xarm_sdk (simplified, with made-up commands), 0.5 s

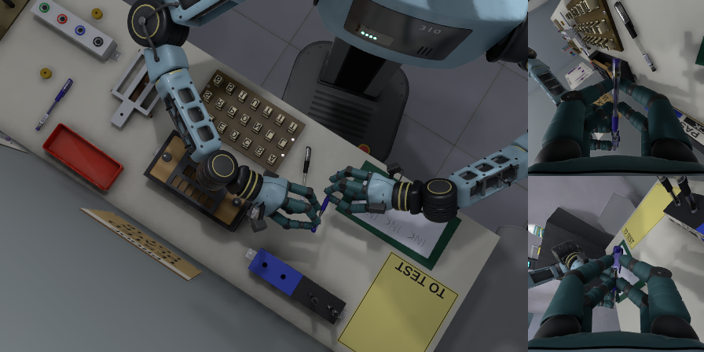R 462 -34 173, 8 93 -35, 54 -33 -78, 5, tips 18 -9 131, 19 11 132, -19 7 131, -19 -7 130. L 389 -3 122, 15 -88 -45, 52 46 -72, 3, tips 19 9 131, 19 -10 131, -19 -10 130, -19 9 130. Base. Camera 525 -109 1186, -11 -4 -99, -32 95 -1
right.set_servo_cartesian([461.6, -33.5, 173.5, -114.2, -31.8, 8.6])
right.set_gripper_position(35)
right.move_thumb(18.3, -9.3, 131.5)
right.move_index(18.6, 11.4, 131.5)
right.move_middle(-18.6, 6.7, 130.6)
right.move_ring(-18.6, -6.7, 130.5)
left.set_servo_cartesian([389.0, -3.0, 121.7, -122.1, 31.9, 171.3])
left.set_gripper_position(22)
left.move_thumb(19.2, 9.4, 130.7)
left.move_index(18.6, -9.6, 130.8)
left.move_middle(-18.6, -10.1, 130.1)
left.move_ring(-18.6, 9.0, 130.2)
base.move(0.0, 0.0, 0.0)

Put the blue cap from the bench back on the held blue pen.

right.set_servo_cartesian([445.9, -31.5, 162.5, -114.2, -31.7, 8.7])
right.set_gripper_position(15)
right.move_index(18.6, 10.9, 131.5)
left.set_servo_cartesian([388.9, -2.9, 121.8, -122.2, 31.9, 171.2])
left.set_gripper_position(0)
left.move_thumb(19.5, -12.6, 118.7)
left.move_index(17.6, 25.4, 105.8)
left.move_middle(-19.6, 23.9, 106.2)
left.move_ring(-19.6, -23.0, 108.2)
base.move(-0.1, 0.3, 0.0)
